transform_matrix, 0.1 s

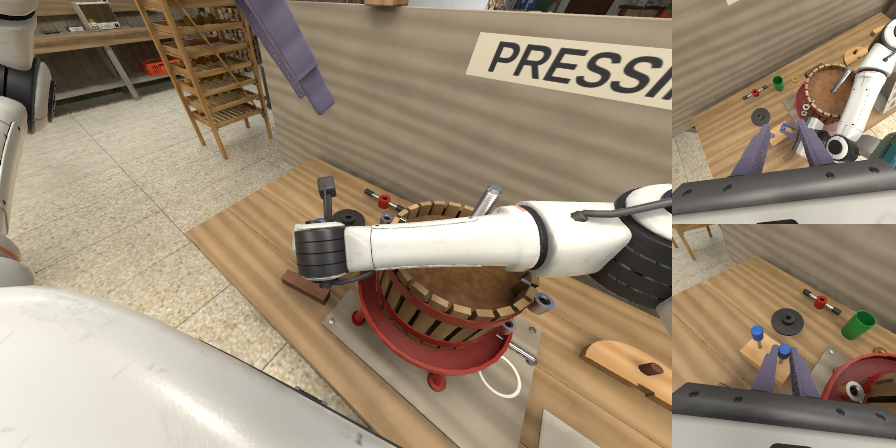R 454 152 128, 67 18 -72, 26 -97 0, 21. L 406 174 439, 38 -32 -87, -65 -76 0, 50. Base. Camera 143 31 526, 63 27 -73, 39 -92 0
right matrix: 0.696 0.259 0.669 0.454 0.186 -0.966 0.180 0.152 0.693 0.000 -0.721 0.128; gripper: 0.021
left matrix: 0.656 -0.650 0.383 0.406 -0.564 -0.760 -0.323 0.174 0.501 -0.004 -0.865 0.439; gripper: 0.050
base: 0.000 0.000 0.000

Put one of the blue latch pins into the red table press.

right matrix: 0.696 0.259 0.670 0.454 0.186 -0.966 0.180 0.153 0.694 0.000 -0.720 0.148; gripper: 0.000
left matrix: 0.644 -0.667 0.375 0.421 -0.578 -0.745 -0.331 0.206 0.501 -0.004 -0.866 0.409
